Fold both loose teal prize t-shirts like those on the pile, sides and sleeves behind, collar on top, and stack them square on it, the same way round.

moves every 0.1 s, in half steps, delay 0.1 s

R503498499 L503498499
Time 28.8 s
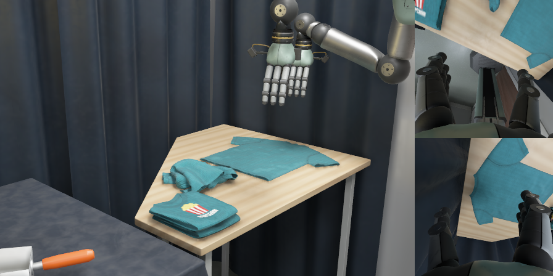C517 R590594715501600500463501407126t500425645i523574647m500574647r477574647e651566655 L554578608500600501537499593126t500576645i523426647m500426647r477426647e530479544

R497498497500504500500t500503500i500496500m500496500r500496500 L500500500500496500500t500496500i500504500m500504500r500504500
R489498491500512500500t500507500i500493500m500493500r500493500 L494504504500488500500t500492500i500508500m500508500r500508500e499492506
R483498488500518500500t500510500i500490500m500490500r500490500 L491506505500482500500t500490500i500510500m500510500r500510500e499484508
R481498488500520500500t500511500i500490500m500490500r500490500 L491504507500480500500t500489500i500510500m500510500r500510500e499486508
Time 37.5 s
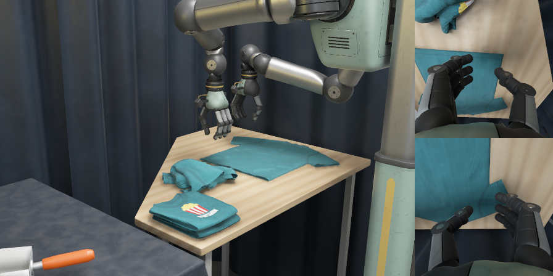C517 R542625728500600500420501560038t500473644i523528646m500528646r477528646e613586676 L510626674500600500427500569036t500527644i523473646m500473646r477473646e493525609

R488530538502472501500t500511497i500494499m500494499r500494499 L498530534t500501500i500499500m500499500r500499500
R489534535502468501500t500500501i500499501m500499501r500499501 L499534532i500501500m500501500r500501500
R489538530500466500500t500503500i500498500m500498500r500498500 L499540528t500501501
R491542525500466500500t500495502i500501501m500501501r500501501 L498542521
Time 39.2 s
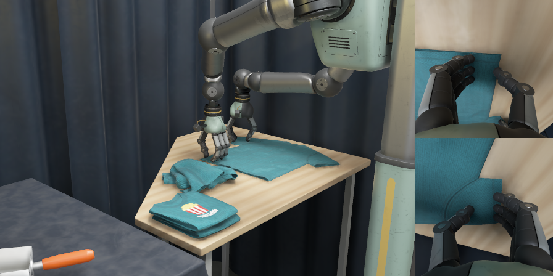C517 R538649739500600500402500521036t500472645i523526647m500526646r477526646e605582678 L509649684500600500427500569035t500527645i523474646m500475646r477475646e509538620

L501512498
Lm500498501r500498501
Li500498501
hold
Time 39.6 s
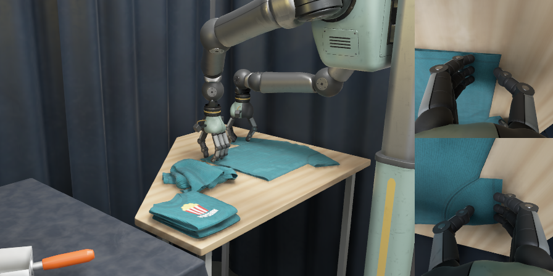C517 R538649739500600501402500521036t500472645i523526646m500526646r477526646e605582678 L509649684501600499427501569035t500527645i523475646m500475646r477475646e509539621

hold
R505512498500500504500t500502500i500498500m500499500r500498500 L503510497498500499500t500497500i500502501m500502501r500501501
R508510497501500507500t500505500i500495500m500496500r500496500 L505510493497500497500t500494499i500505500m500505500r500504500
R511510496 L508510492t500494500r500505500
R511510496i500495500m500496500r500496500 L508510492i500506500m500505500r500505500
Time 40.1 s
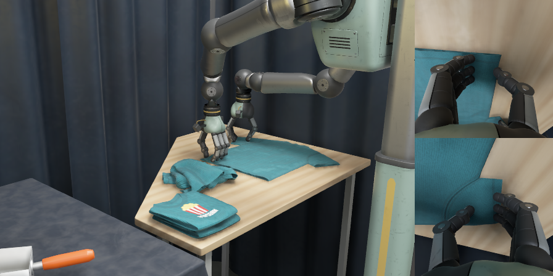C517 R539649738497600501402497521032t500474644i523523646m500524646r477524646e607583677 L509649683502600498427503569031t500525645i523477647m500477647r477477646e510539621

R508510497t500503500i500495500m500496500r500496500 L508510492t500495500i500505500m500505500r500504500
R508510497t500503501m500496500r500496500 L508510492t500495500i500505500m500505500r500504500
R509510495t500503501i500495500m500496500r500496500 L508510491t500495500i500505500m500505500r500504500
R511510496i500495500m500496500r500496500 L507510490t500495500i500505500m500504500r500504500
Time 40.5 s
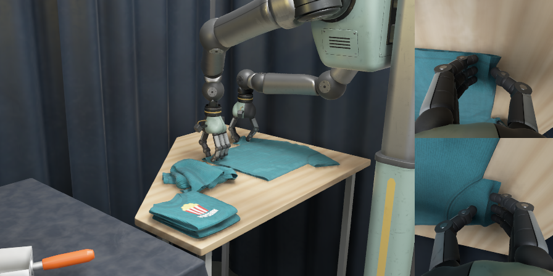C517 R540649738497600501402497521023t500479644i523518646m500519646r477519646e608584676 L510649683502600498428502569021t500521645i523482646m500482646r477482646e508539620

R511510496t500503501i500495500m500496500r500496500 L506510492t500495500i500504500m500504500r500503500
Rt500502501i500495500m500496500r500496500 L506510492i500504500m500504500r500503500
R508510497t500502501i500495500m500496500r500496500 L506510492t500495500i500504500m500504500r500503500
Rt500502501i500495500m500496500r500496500 Li500504501m500504501r500503501
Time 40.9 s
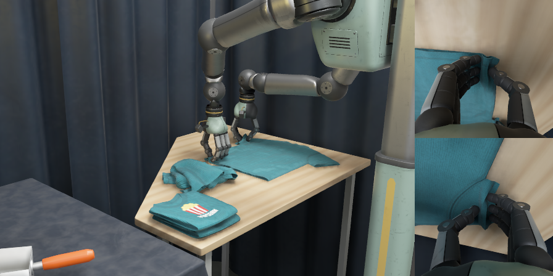C517 R541649738497600501402497521014t500483644i523513646m500515646r477515646e609585675 L511649682502600499427502569013t500517645i523487646m500487646r477486646e508539619

R503510497t500502501i500495500m500496500r500496500 Lt500496500i500504501m500504501r500503501
Rt500503501i500495500m500496500r500496500 Lt500495500i500504501m500504501r500503501
Ri500495500m500496500r500496500 L502510496498500499500t500495500i500505500m500505500r500504500
Rt500503501i500495500m500496500r500496500 Lt500495500i500505500m500505500r500504500
